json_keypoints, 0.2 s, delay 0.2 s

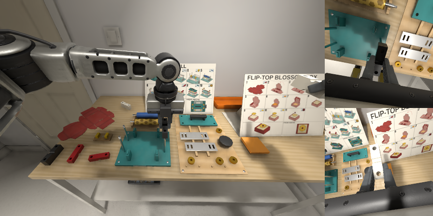R 368 -394 316, 63 0 -78, 0 -100 0, 20. L 409 -10 145, 1 0 -100, -1 -100 0, 19. Base. Head 0 37. Camera 127 0 438, 80 0 -61, 0 -100 0
{"right": {"points": [292.7, -394.3, 409.2, 368.3, -374.6, 316.0, 368.2, -414.2, 316.0]}, "left": {"points": [407.5, -9.8, 265.3, 408.8, -29.7, 145.4, 409.2, 9.8, 145.3]}, "base": [0.0, 0.0, 0.000], "head": [-0.001, 0.650]}

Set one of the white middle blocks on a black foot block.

{"right": {"points": [292.4, -394.2, 409.4, 368.2, -384.4, 316.3, 368.1, -404.4, 316.3]}, "left": {"points": [407.5, -9.6, 256.9, 409.0, -19.9, 136.9, 409.2, 0.3, 136.9]}, "head": [-0.004, 0.651]}
